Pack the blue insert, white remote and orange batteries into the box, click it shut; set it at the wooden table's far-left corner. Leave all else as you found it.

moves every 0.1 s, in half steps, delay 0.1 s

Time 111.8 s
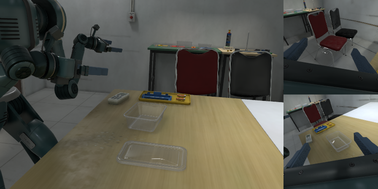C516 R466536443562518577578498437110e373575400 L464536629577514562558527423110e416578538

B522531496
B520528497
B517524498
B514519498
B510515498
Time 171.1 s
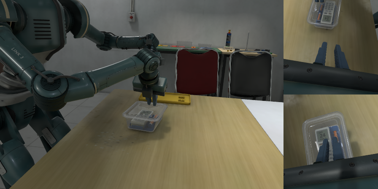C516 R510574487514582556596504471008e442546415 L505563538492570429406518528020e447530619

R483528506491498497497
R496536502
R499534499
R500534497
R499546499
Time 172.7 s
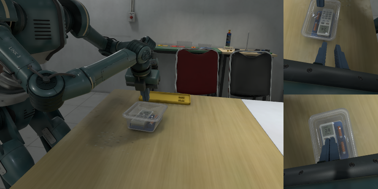C516 R505569483515585551596500472000e441545410 L500566520492570429406518528020e453539612

R466482402 L474514412
R466486402 L472516413
R468488400 L475518419
R469488402 L481524438
R469488405e445490453 L488526461
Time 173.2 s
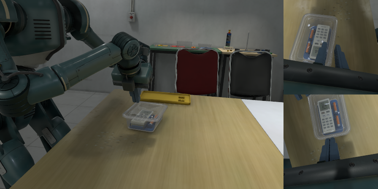C516 R496563456516585551596499472000e427542391 L493570496492570429406518528020e460551598

R474490423 L494518480
R482492444
R491496469
hold
R500502500
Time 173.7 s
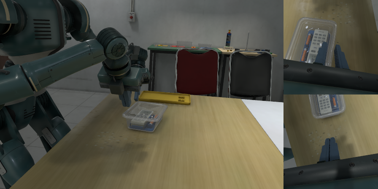C516 R490560438515585551596500472000e417540383 L491573491492570429406518528020e461554594

hold
L500502500
L494516494
L488530489
L491532489499500499500
L496526493
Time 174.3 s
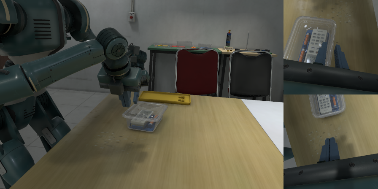C516 R490561438515585551596500472000e417540383 L490577490492570429406518528020e460555593

L498514496
hold
hold
L499504501501500501495
hold
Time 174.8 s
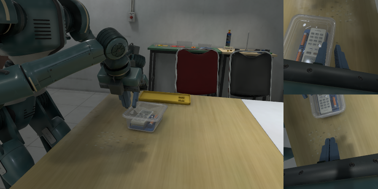C516 R490561438515585551596500472000e417540383 L489580489493569428406519528020e458556593

L499504501501500501495
hold
L501506501501500501497
hold
L501506501501500501497
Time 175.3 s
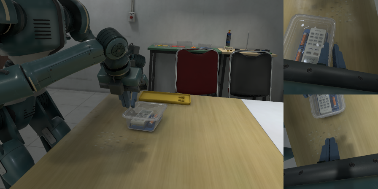C516 R490561438515585551596500472000e417540383 L489579489492569428406519528011e458556593

L501506501501500501497
L501506501501500501497
hold
L500506500501500499500
hold
hold
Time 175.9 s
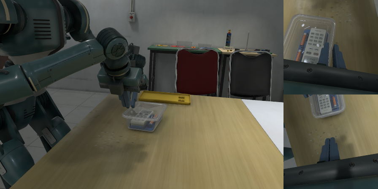C516 R490561438515585551596500472000e417540383 L489579489492569428406519528011e458556593

L501500501
L500494503
L499490501
L500486500
L500490500500500500497e500504494
hold
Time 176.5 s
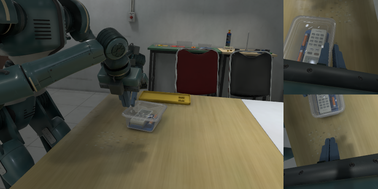C516 R490561438515585551596500472000e417540383 L489578489492570429406518528011e459556593

hold
L500500500
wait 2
L527502504500492500500
L555504508499484499500
L575504514499478499500
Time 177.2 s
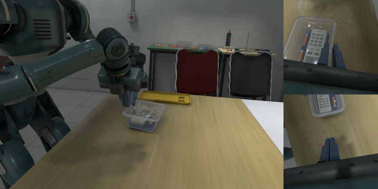C516 R490561438515585551596500472000e417540383 L491577489494570428405518526010e459557592

L581504516497474500500
L585502518499472501500
L587500519500470500500
L585498520501470499500
L583500521501472499500
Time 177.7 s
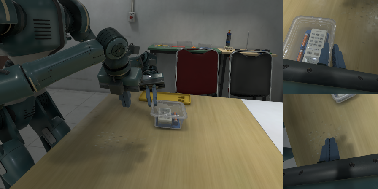C516 R490561438515585551596500472000e417540383 L513578493511569428402519503010e461556590

L583500523500470500500
L584498525499468499500
L581498528499470499500
L580500529500470500497
L579500531500468500500
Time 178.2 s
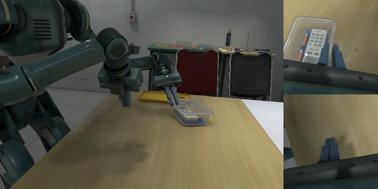C516 R490561438515585551596500472000e417540383 L536578500531569434405519476010e466555587

L577500532501468499500
L574500535501470499500
L572498535500470500500e514500477
L569498538500468500500
L565500539500468500500
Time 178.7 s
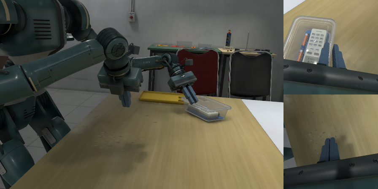C516 R490561438515585551596500472000e417540383 L557578509548569446416519449010e470554581

L565500542500470500500
L563500544500470500500
L559500545500468497500
L556500548501468499500
L555498550500470500500
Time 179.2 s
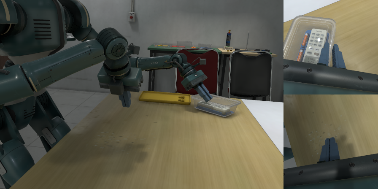C516 R490561438515585551596500472000e417540383 L574578520562569462434519427010e475552576

L552498550500470500500
L548500554500470500500
L545500557501468499500
L544500558501468499500
L541500558500470500500e521474492
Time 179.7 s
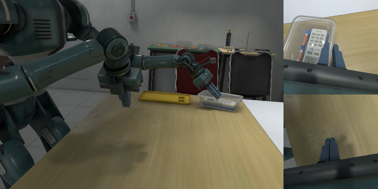C516 R490561438515585551596500472000e417540383 L589578536570569484460519410010e481547570

L537500560500472500500e523464502
L533502561500472500500e521462504
L525502552500476500500e518468501
L518504539500482500500e514476500
L509502522501490499500e507486501
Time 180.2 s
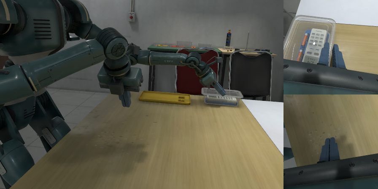C516 R490561438515585551596500472000e417540383 L598579551572569501483519403010e487538570

L503502508
hold
hold
L500502500499500501508
hold
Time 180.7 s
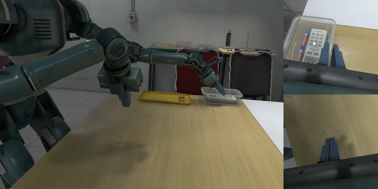C516 R490561438515585551596500472000e417540383 L599579553573569504486519403010e487538570

hold
hold
L501494499
L501476499
L497456500e502482524
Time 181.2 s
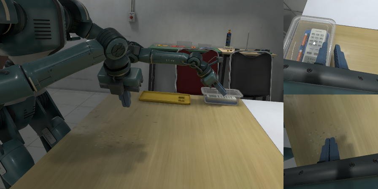C516 R490561438515585551596500472000e417540383 L599578553572569503486519403018e487538570

L480444503496500499500e491488547
L459440505492500500500e479496563
L438446507487500502500
L424454508485500505540
L420460509483500503540
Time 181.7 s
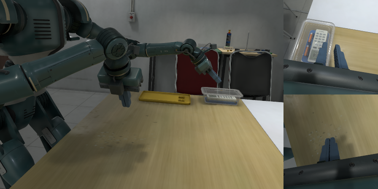C516 R490561438515585551596500472000e417540383 L589564554572569498486512402018e483536583

L422462509484500502540
L436470506486500503540
L455478504490500504532
L476490502
hold
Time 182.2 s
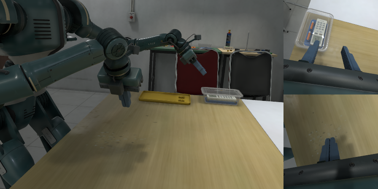C516 R490561438515585551596500472000e417540383 L572556555570571491486501401060e472534599

hold
hold
R500500500500500500540
R500500500500500500540
R500500500500500500540
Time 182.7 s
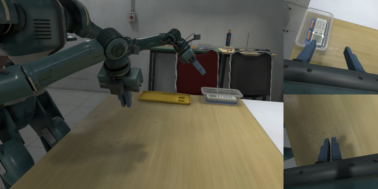C516 R490561438515585551596500472010e417540383 L572556555570571491486500401070e472534600

R500500500500500500540
R500500500500500500540
R500500500500500500538
hold
hold
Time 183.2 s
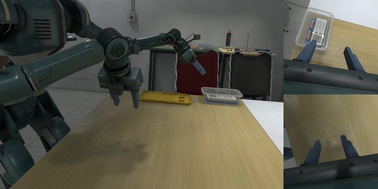C516 R490561438515585551596500472055e417540383 L572556555570571491486500401070e472534600

hold
hold
hold
hold
hold
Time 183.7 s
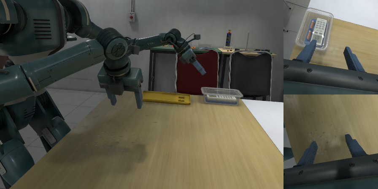C516 R490561438515585551596500472070e417540383 L572556555570571491486500401070e472534600

hold
hold
hold
hold
hold
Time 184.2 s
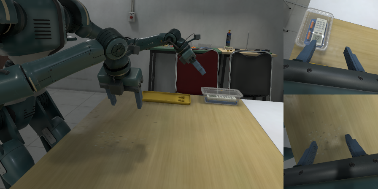C516 R490561438515585551596500472070e417540383 L572556555570571491486500401070e472534600

done
